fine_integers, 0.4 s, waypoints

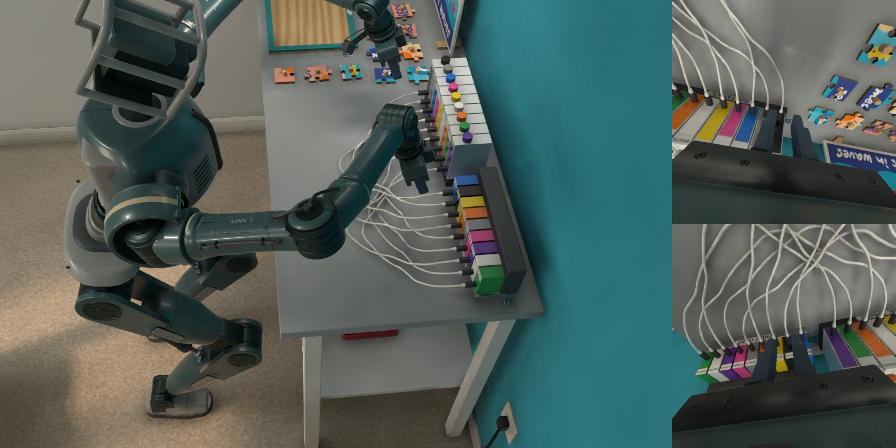R 583 -63 128, 34 0 -94, -1 100 0, 21. L 582 285 128, 34 0 -94, -1 100 0, 21. Base. Camera 260 -1014 1348, 9 57 -81, 99 -11 3
58296,-6282,12834,-165,27951,-12,2145,58216,28536,12760,-125,27897,-25,2145,0,0,0

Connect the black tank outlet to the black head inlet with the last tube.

51364,-6352,18282,-145,28009,-28,2145,51226,28499,18202,-126,27950,-34,2145,1,-3,-1
